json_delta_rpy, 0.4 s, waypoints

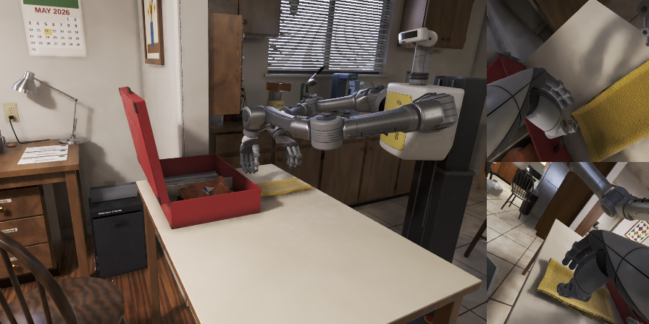R 513 -65 81, -15 36 -92, -31 87 39, 36, tips 14 25 134, 25 77 135, 6 77 135, -11 77 131. L 693 14 84, -17 42 -89, -35 82 46, 30, tips 15 -27 134, 25 -74 135, 6 -74 135, -12 -74 132. Base. Camera 749 1310 522, -1 -95 -30, -100 0 3

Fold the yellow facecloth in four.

{"right": {"position": {"x": -6.4, "y": 11.7, "z": 26.0}, "rotation": {"roll": -11.4, "pitch": 1.7, "yaw": -23.8}, "thumb": {"thumb_x": -0.6, "thumb_y": -0.4, "thumb_z": -0.3}, "index": {"index_x": 0.0, "index_y": -0.1, "index_z": 0.0}, "middle": {"middle_x": 0.0, "middle_y": 0.2, "middle_z": -0.1}, "ring": {"ring_x": 0.0, "ring_y": 0.1, "ring_z": 0.0}}, "left": {"position": {"x": -36.7, "y": 52.6, "z": 63.4}, "rotation": {"roll": -9.6, "pitch": -4.1, "yaw": 0.2}, "thumb": {"thumb_x": 0.3, "thumb_y": 0.7, "thumb_z": 0.3}, "index": {"index_x": -0.1, "index_y": 0.2, "index_z": 0.0}, "middle": {"middle_x": -0.1, "middle_y": -0.8, "middle_z": -0.1}, "ring": {"ring_x": 0.0, "ring_y": 0.3, "ring_z": -0.1}}, "base": {"forward": 0.1, "left": 0.1, "turn_left": 0.0}}
